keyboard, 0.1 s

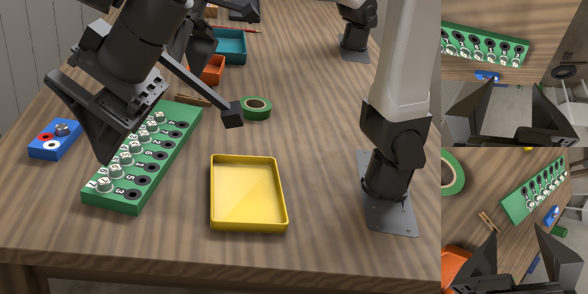R -32 329 747, -30 81 -51, -43 -59 -68, 75. L -98 306 463, -48 87 13, -27 0 -96, 75. Camera 407, 4 55 83, 100 -8 0

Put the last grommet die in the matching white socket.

esc
